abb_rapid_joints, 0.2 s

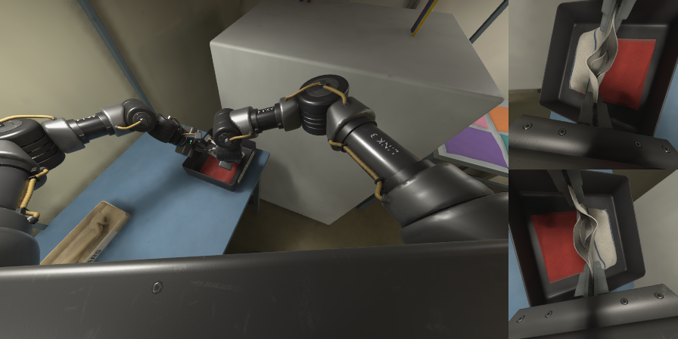R joints 84 -9 -109 83 -67 -33 112, 550 74 95, 49 9 -87, 82 -38 42, 5. L joints 76 39 -93 90 -49 -6 18, 602 189 93, 25 -42 -87, -83 37 -42, 4. Torso joints 838. Base. Head -3 57. Camera 120 -3 671, 54 -3 -84, -5 -100 0
T_ROB_R: MoveAbsJ [84.2,-8.9,-108.6,83.1,-67.0,-33.1,112.1], vmax, fine, tool0;
T_ROB_R: g_MoveTo 4.7;
T_ROB_L: MoveAbsJ [75.9,39.0,-93.4,90.3,-48.6,-5.7,18.4], vmax, fine, tool0;
T_ROB_L: g_MoveTo 4.1;
Set_torso [838.5];
Set_base [0.0,0.0,0.0];
Set_head [-2.9,57.4];

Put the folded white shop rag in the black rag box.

T_ROB_R: MoveAbsJ [83.0,-10.0,-109.4,83.1,-67.1,-34.7,113.0], vmax, fine, tool0;
T_ROB_R: g_MoveTo 1.6;
T_ROB_L: MoveAbsJ [74.2,40.4,-93.4,92.1,-46.8,-6.9,17.6], vmax, fine, tool0;
T_ROB_L: g_MoveTo 2.5;
